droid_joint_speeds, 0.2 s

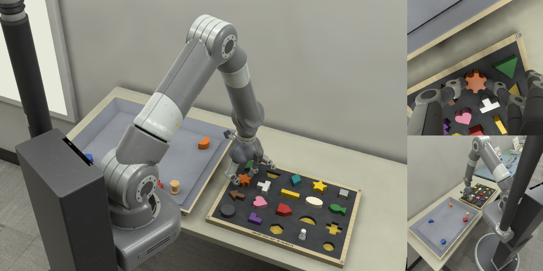R joints -9 46 0 109 -8 26 9, 568 83 844, 3 0 -100, 100 -7 3, 38, tips 0 -31 175, 30 110 168, 0 31 179, -30 111 168. Torso joints 839. Base. Camera -369 -734 2042, 52 57 -64, 75 -66 2

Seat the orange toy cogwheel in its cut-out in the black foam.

[0.00, -0.07, 0.00, 0.02, -0.01, 0.05, -0.02, 0.69, 0.000, -0.016, 0.005, 0.000, 0.022, -0.017, 0.000, 0.018, 0.001, 0.000, 0.024, -0.014, 0.000, 0.000, 0.000, 0.00]
